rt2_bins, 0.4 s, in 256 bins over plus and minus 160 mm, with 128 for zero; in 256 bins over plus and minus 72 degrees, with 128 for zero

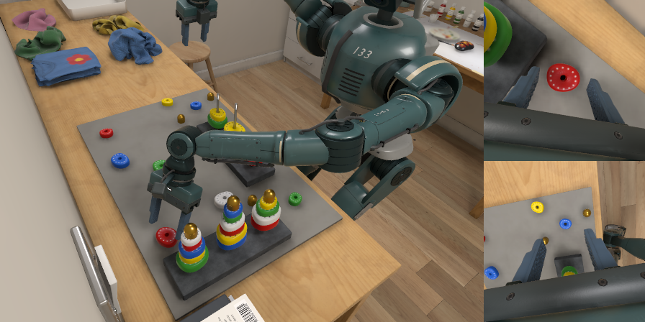R 452 -302 256, 5 -21 -98, -97 -25 0, 54. L 671 207 60, 32 24 -92, 59 -81 0, 67. Base. Camera 716 672 700, -31 -65 -69, -93 37 6

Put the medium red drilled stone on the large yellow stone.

0 128 128 128 128 128 128 129 128 128 105 128 128 128 100 128 128 128
